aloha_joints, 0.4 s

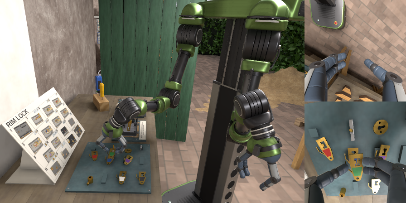R joints -27 22 82 -34 -78 -126, 617 -22 46, 4 -1 -100, -89 46 -4, 29, tips 0 -23 129, 12 23 130, -12 23 130. L joints 36 1 137 -35 -110 -143, 324 468 183, 0 0 -100, -5 100 0, 43, tips 0 31 145, 12 -29 146, -12 -30 146. Torso joints 669. Base. Camera 859 735 616, -47 -80 -37, -87 48 6
[0.624, 0.020, 2.391, -0.607, -1.917, -2.500, 0.34, 0.000, 0.031, 0.145, 0.012, -0.029, 0.146, -0.012, -0.030, 0.146, -0.467, 0.390, 1.432, -0.586, -1.367, -2.207, 0.23, 0.000, -0.023, 0.129, 0.012, 0.023, 0.130, -0.012, 0.023, 0.130, 0.669, 0.000, 0.000, 0.000]

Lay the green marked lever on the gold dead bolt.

[0.624, 0.020, 2.389, -0.608, -1.916, -2.499, 0.34, 0.000, 0.031, 0.145, 0.012, -0.029, 0.146, -0.012, -0.029, 0.146, -0.341, 0.110, 1.824, -0.527, -1.395, -2.373, 0.11, 0.000, -0.018, 0.127, 0.012, 0.019, 0.129, -0.012, 0.019, 0.129, 0.669, 0.000, 0.000, 0.000]
